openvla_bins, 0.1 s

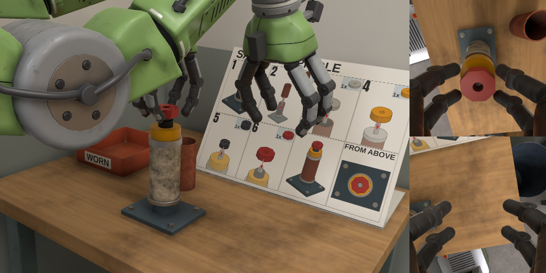R 114 -32 638, 17 84 52, 71 27 -65, 60, tips 18 -38 147, 18 38 147, -18 38 147, -18 -38 147. L -65 -47 764, -6 94 33, 70 -20 69, 40, tips 19 28 147, 18 -28 147, -18 -28 147, -18 28 147. Camera 1268, 5 -94 -32

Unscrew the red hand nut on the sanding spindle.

128 128 128 128 128 128 121 128 128 128 128 128 128 128 128 128 128 128 128 127 128 128 126 166 141 53 128 124 128 128 133 128 128 132 128 128 124 128
